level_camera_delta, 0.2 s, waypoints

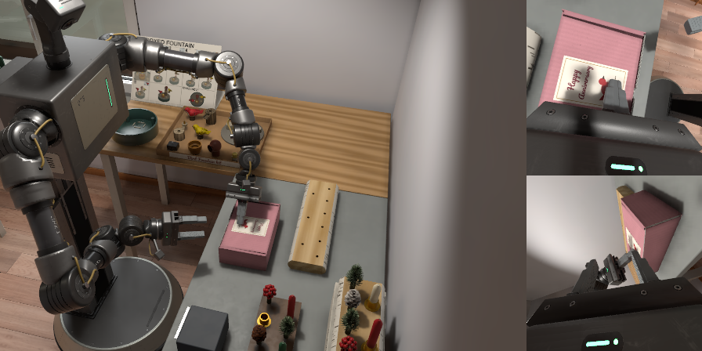R -165 1075 987, 96 15 23, -17 99 4, 60. L -49 1140 1080, -11 82 -57, -98 1 21, 0. Base. Camera 1229, 2 66 75, 100 -2 0

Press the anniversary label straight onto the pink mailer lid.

R502501500500500500500 L500486501501499500501 B500500500
